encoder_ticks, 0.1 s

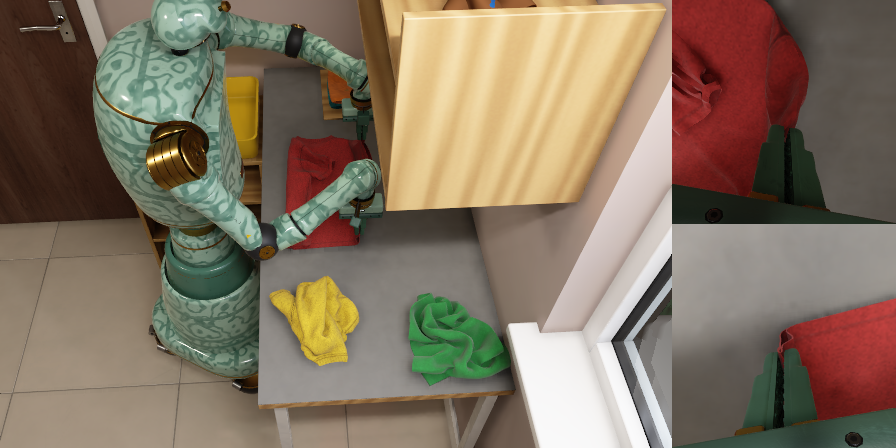R joints 30 4 -22 96 126 157 47, 457 -144 854, 0 0 -100, -100 0 0, 3. L joints 62 29 -62 95 105 -126 11, 484 149 921, 1 1 -100, 100 0 1, 3. Torso joints 356. Base. Camera 342 -1187 2193, 3 62 -78, 100 -5 0
2389,2094,1794,3135,3476,3837,2587,3,2756,2378,1338,3133,3244,613,2168,3,356,0,0,2048

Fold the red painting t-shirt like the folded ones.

2382,2111,1779,3160,3474,3864,2584,0,2758,2409,1316,3205,3275,606,2226,4,356,0,0,2048
